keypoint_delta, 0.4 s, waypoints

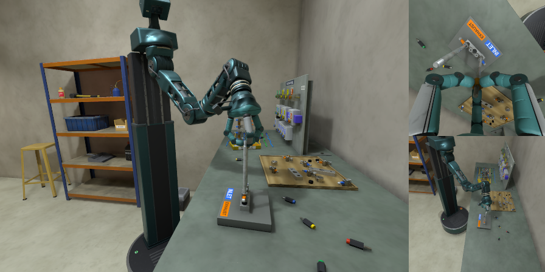R 121 153 558, 8 99 -6, 0 6 100, 12, tips 0 -14 136, 12 7 136, -13 7 136. Base. Camera 342, -1 20 98, 100 3 0

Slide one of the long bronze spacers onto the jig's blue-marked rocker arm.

R472536516561480478562484454t500502499i498498499m502497498 B500500500
